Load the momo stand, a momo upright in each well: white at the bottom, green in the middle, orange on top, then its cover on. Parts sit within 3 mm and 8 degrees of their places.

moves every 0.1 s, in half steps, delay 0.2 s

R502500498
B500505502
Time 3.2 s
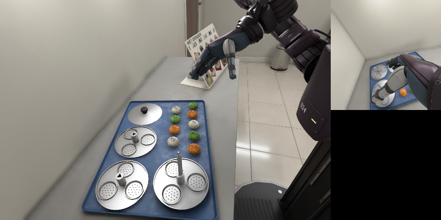C538 R522548344462563432421517559081t513490603i518589604m503590605r489590602l476588586e567517425

B499517506
B498532511
R499500484 B496545516
B496553518
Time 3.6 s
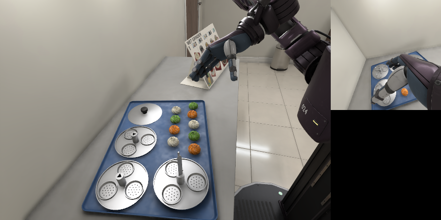C538 R521548336464563431420517558081t513490603i518589604m503590605r489590602l476588586e564517416

B496554519
B496549517
B497539514
B498524508
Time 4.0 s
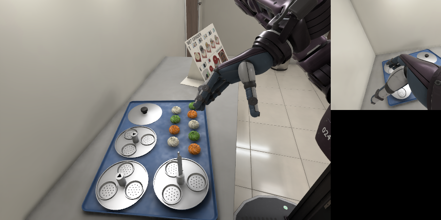C538 R520548308467564430417517554081t513490603i518589604m503590605r489590602l476588586e560517396

B499509503
hold
hold
hold
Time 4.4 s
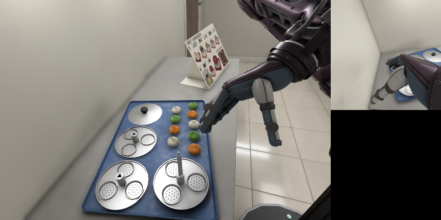C538 R521548297469564429416517552081t513490603i518589604m503590605r489590602l476588586e558517383

hold
hold
hold
hold
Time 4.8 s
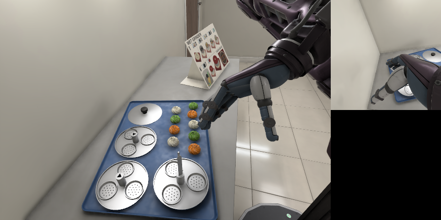C538 R521548298469563429416517552081t513490603i518589604m503590605r489590602l476588586e558517383

hold
Rr500498500
Ri501500500m501500500r500479500l501492504
Ri502500500r501453487l503466504
Rm502500500r502449465l506447486
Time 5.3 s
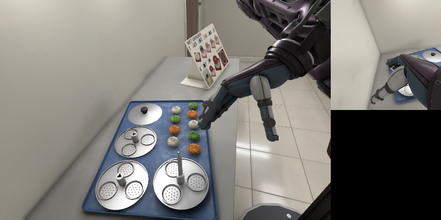C538 R521548298469563429416517552081t513490603i518589604m503590605r489590602l476588586e558517383

Rr502466454l505455465
Rr501489468l503477463
Rr501499485l500497477
Rr500500496l500500493
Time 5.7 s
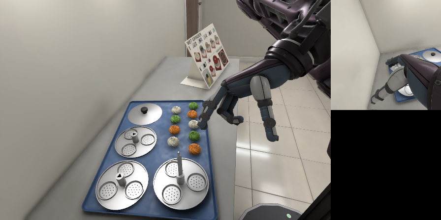C538 R521548298469563429416517552081t513490603i520589604m505590605r491535571l482536575e558517383

R500502498
R497506506l501500497
R490516517504500500500r500500499l501500498e511500515
R481532534506500499500e516504525
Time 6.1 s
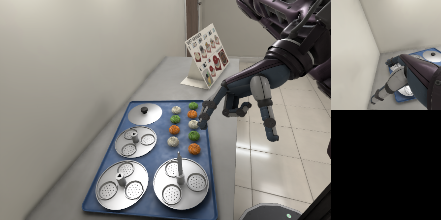C538 R521548298469563429416517552081t513489603i520589604m505590605r492534556l482532553e558517383

R473546551510502497500t500506501i500492501m500493500l500500499e511518535
R466562566514502495500t500512501i500485501m500488500
R463572574518502494500t500512501m500488500
R463578576522504496500i500496500m500490500
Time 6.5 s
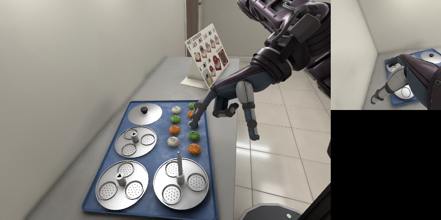C538 R517554305469566432417516553081t513490604i520587605m505588605r492534556l482532551e560519388

R467578576524504496500t500505500i500498500m500495500
R471578575524504494500t500505500i500497500m500498500e507538535
R473580577524504494500t500516500i500490500m500494500r500500498l500501498e509536533
R475582577524504494500t500506500i500498500m500497500r500500499l500501500e507538529
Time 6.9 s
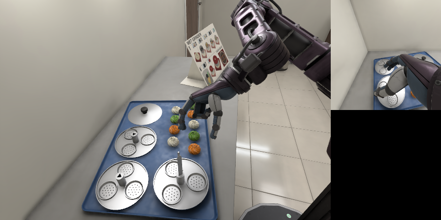C538 R508572323471577444418510557059t513503605i520575605m505575605r492534555l482532550e561531399

R475582575524504494500t500498500i500502500m500499500r500500501e504540526
R477582575524504494500m500502500r500500501l500500501e506540525
R477582577524504494500m500502500e506540522
R479584576522504494500e506540522
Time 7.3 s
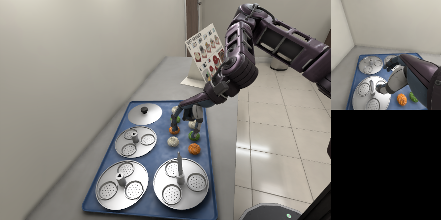C538 R504587338473586456420506560048t513511605i520571606m505571605r492534555l482533550e562537404

R481584576520504496500e506540520
R481586576518502496500e508540519
R481584572516502496500e508552519
R482576566e514556523
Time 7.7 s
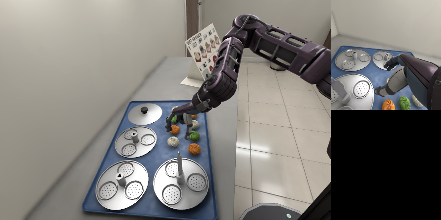C538 R499605354476592470421500562055t513506605i520574605m505573605r492534555l482533550e563545408

R487562555504502500500e514546517
R492544539e513532515
R496526520e509524509
R499512508
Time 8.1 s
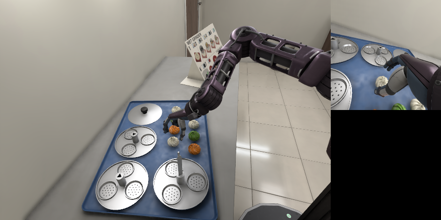C538 R496621369478595477422497563055t513506605i520574605m505573605r492534555l482533550e565555412

hold
hold
hold
hold
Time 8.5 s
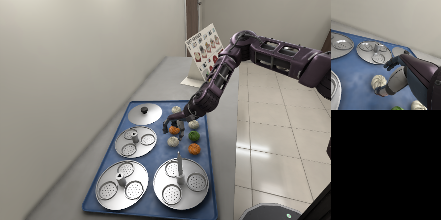C538 R495625372477595477422497563055t513506605i520574605m505573605r492534555l482533550e566558413

hold
R500496496
hold
R502498496
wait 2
R500502498
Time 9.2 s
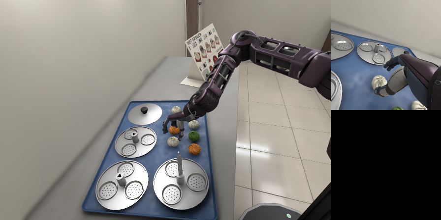C538 R495625372477595477422497563055t513506605i520574605m505573605r492534555l482533550e566558413

R500514498
R502530500
R502540500
R502540500t500506500i500495500m500494500
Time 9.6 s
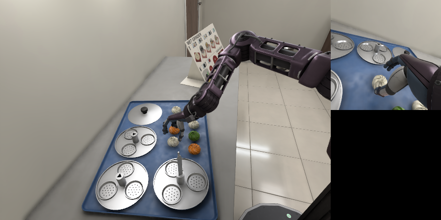C538 R495626371477595477422497563055t513506605i520574605m505573605r492534555l482533550e566559412

R502526498t500512500i500489500m500488500
R502510498i500489500m500488500
Rt500511500i500488500m500488500
Rt500501499i500500499m500499499
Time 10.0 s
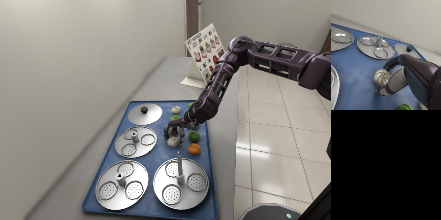C538 R495633372477595477422497563046t513510605i520569606m505568605r492534555l482533550e564563412

Rt500507499i500499500m500498499r500500499l501500499
Rt501510498i500499499m500498498r500500497l501500498
hold
R500494498t501510499i499495499m500494499l501500498
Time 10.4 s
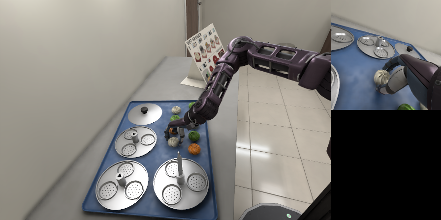C538 R495634372477595477422497563040t513512605i520565605m505565606r492534555l482533550e564563412

R500488498t500508499m500493499r500500498l500500498
R501478490500498500500r500500498
R504470476500494500500t500508499r500500498l500500498
R504462453500488500500e489476491
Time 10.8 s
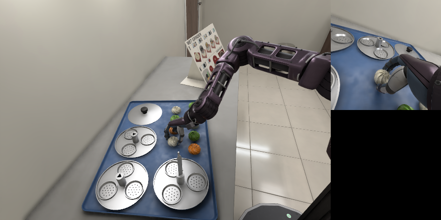C538 R495632372477595477422497563037t513514604i520564605m506564605r492534552l482533547e564562412

R502456434500482500500r500500498l500500498e480470484
R500460416500476500500e469474473
R499472402500472500500e461482466
R497488404500474500500t500510499i500496500r500501498l500501498e454492456
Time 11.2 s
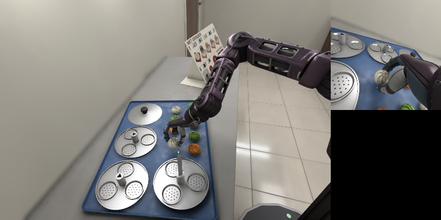C538 R495624361480595475416497555036t513514604i519563605m506563605r492534550l482533545e562558410

R496504414500482500500
R498510434500490500500
R498512458
R500508478
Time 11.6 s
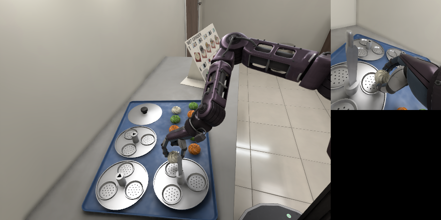C538 R494623343484595472409497541035t513515604i520563605m506563605r492534548l482534543e553556402

R501504490t501508499m499494499r500501499l500501500
hold
hold
hold
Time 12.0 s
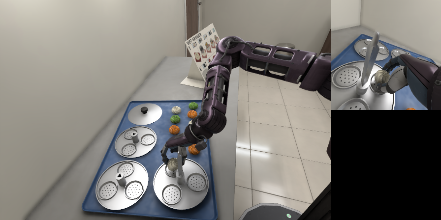C538 R494625339484595472409497540035t513515604i520562605m505563605r492535547l482535543e550558398

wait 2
R502500500
hold
R502500500
R502498500
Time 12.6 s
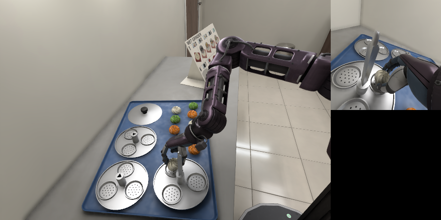C538 R494625339484595472409497540034t513515605i520562605m505562605r492535547l482535543e550558398

hold
hold
R502510496
R502520496t500506499m500497499
R500518496t500502500i500499500m500499500
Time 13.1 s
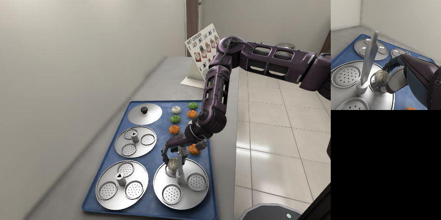C538 R494625339484595472409497540034t513515605i520562605m505562605r492535547l482535543e550558398

R500508498t500499500i500501500m500501500
Rt500497500i500504500m500503500
Rt500496500i500504500m500504500
hold
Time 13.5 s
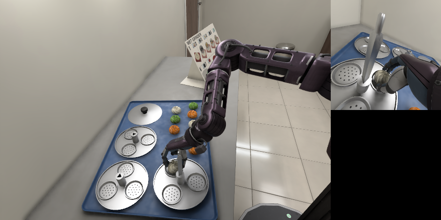C538 R494628339484595472409497540037t513514605i520563605m505563606r492535547l482535543e549560398

Rt500499500i500502500m500503500r500499502l500500501
R502500498m500501500r500499505l501498504
R502494498r500499504l500499503
R502482498500498500500l501498504
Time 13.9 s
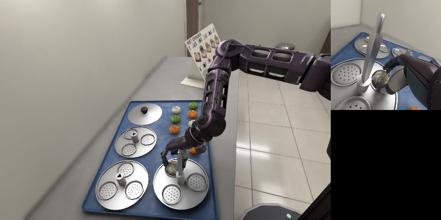C538 R494628339484595472409497540043t513511605i520567605m505567606r492535548l481535543e549560398

R503466506504494500500t500494500i500506500m500506500r500500502l500499503e509470507
R506452516506488497500l500499503e520456516
R507444535510482497500
R512446559514476495500i500502500r500500502
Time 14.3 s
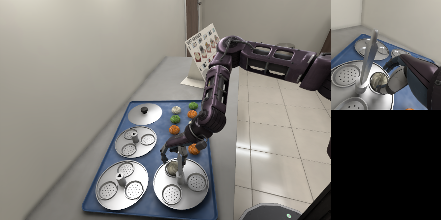C538 R494623340485595473407496538048t513509605i520570606m505570606r492534552l482533548e550558398

R511454577518470494500l501500501
R512468583520466496500e567492552
R510482585520464498500r500500502e567508550
R508494584520464498500e563518544
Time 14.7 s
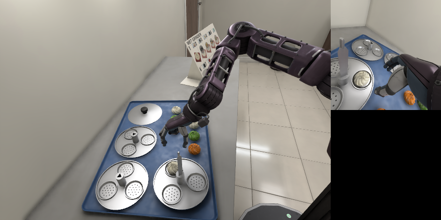C538 R496614353493598481402497520055t513505605i520573606m505573606r492534554l482533550e560549406

R506500582522464500500e554518535
R506504578522464502500e547524530
R505508576520464502500e545522526
R506512578520464502500
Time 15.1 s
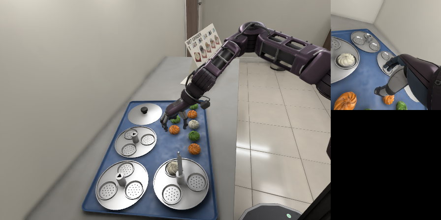C538 R498613373496600495400496491055t513505605i520573606m505573606r492534556l482533550e575553417

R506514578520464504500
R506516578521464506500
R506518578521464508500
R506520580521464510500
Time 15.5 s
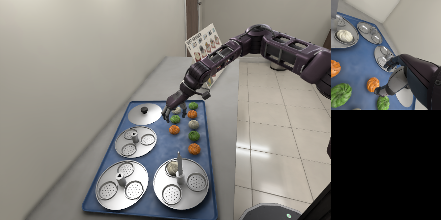C538 R499615388494600506405496469055t513505605i520573606m505573606r492534556l482533550e581555420

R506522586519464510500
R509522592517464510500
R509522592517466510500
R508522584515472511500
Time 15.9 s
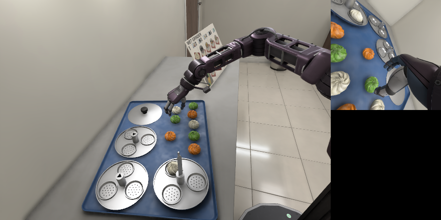C538 R500620405485598516416496446055t513505605i520573606m505573606r492534556l482533550e587559422

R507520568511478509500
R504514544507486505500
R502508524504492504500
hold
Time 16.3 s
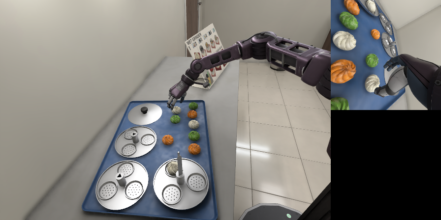C538 R501624422476595520427496432055t513505605i520573606m505573606r492534556l482533550e590563423

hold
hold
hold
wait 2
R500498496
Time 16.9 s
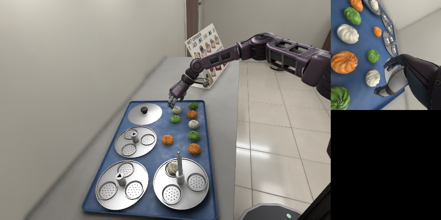C538 R501625424474594521429496430055t513505605i520573606m505573606r492534556l482533550e590564423

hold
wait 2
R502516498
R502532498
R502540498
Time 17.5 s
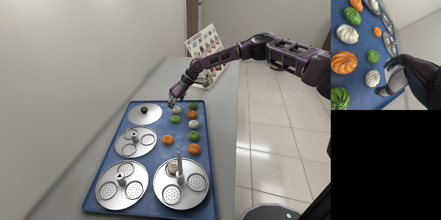C538 R501625424474594521429496430055t513505605i520573606m505573606r492534556l482533550e590564423

R500536498t500506500i500495500m500494500
R500524498t500512500i500489500m500488500
R502510498i500489500m500488500
Rt500511500i500488500m500488500
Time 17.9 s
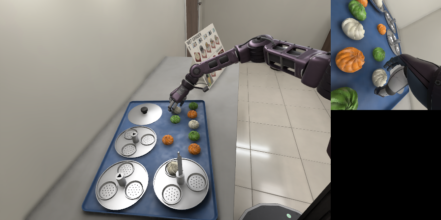C538 R501632424474594521429496430054t513506605i520572606m505572606r492534556l482533550e588567423

R502500498t500502500i500499500m500499499
Rt501508499i500499499m500498498r500500498l500500499
Rt501510498i499499499l500500498
Rt501512498i499496499m500495499r500500497
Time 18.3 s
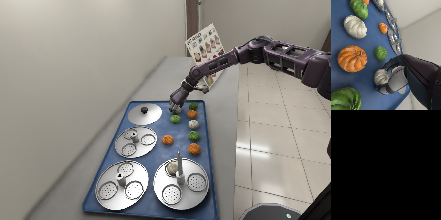C538 R501633424474594521429496430041t512511605i520564606m505564606r492534556l482533550e587567423

R500492498t501510499i499494500m500494499l501500498
R502482498t501508499i500494499r499500498l501500498
R503464488r499500498
R505446473t501509499r500500498l500500498
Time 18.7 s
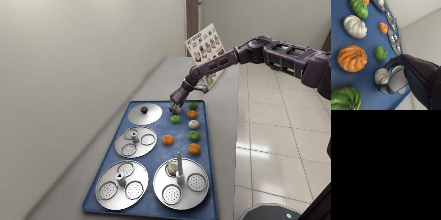C538 R501632424474594521429496430038t513514604i520565606m505564605r492534552l483533547e588567423

R509440451500498500500
R517440422500496500500r500500498l500500498
R523450401500492500500
R527462389500488500500
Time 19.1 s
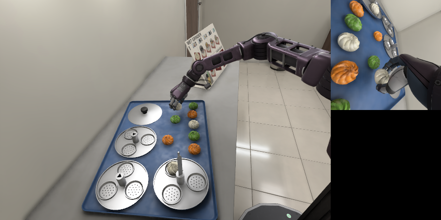C538 R502623417474594521429496429037t513514604i520564605m505563605r492534551l482533546e591564424

R531476384500486498500r500501498l500501499e508490501
R533484382500484498500e500490498
R533492382498482500500e489490495
R531498381498482500500
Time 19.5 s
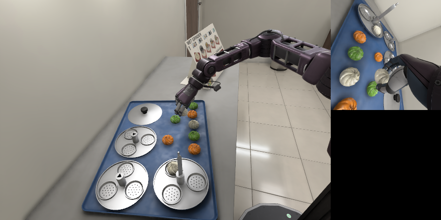C538 R508616395473594519435497424036t513514604i520563605m505562605r492534549l482533544e595562424

R527502381500482500500
R524508379500482498500t500509499i499495500m500495499r500501499l500501499
R521512379498482498500
R514514378498484500500
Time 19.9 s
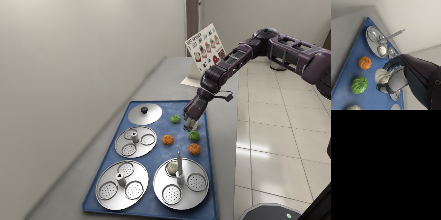C538 R514616368470594516447497415035t513515604i520563605m505562605r492535548l482534544e587560423

R506518379500484500500
R496522378500484500500e398502448
R489526387498488500500e404506443
R486524401498492500500e418518442
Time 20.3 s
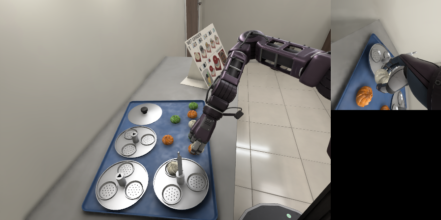C538 R516619346469594512456497410035t513515605i519563605m505561605r492536547l482535543e575560418

R487520425e439520452
R489514451500498500500
R494508475
R497504490
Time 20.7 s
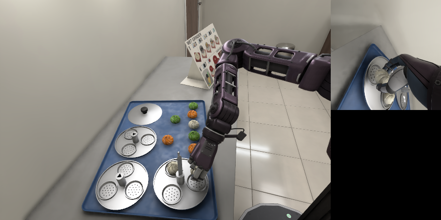C538 R513624328469594510460497408034t513515605i519563605m505561605r492536547l482535543e557562406

hold
hold
hold
hold
hold
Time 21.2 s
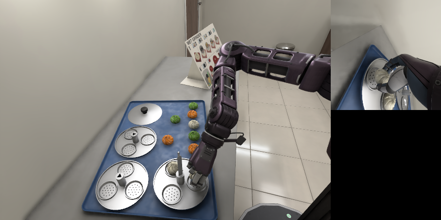C538 R512625326469594510461497408034t513515605i519563605m505561605r492536547l482535543e554563403

R502498500
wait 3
R500506498
R500514498
R500518496
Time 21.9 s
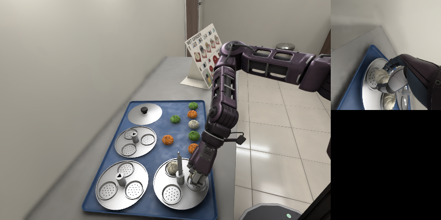C538 R512625326469594510461497408034t513515605i519563605m505561605r492536547l482535543e554564403

R500516496t501507499i500497500m500498500
R500512498t500502500i500499500m500499500
Rt500499500i500501500m500501500
Rt500497500i500503500m500503500
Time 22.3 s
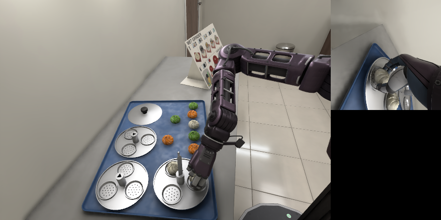C538 R512628326469594510461497408035t513515605i520563606m505562605r492536547l482535543e554566403

Rt500496500i500504500m500504500
hold
Rt500499500m500503500r500500502l500500502
Rr500499503l500499503
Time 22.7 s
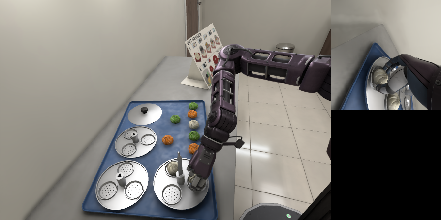C538 R512629326469594510461497408041t513512605i520566606m505565606r492536547l482535543e554566403

R502494498r500497504l500498505
R502482498r500499505
R506466503t500494500i500507500m500506500l500500503
R513450511l501500501
R523446530500504500500r500500502l501500501
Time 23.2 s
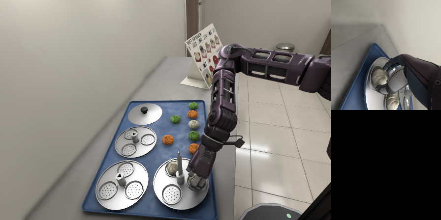C538 R512627326469594510461497408043t513511605i520567606m505567606r492533551l482533547e554565403

R533452551500510500500l500500501
R535466573500516500500m500501500
R533482593500522498500r500500501l500500501
R527496608500524498500
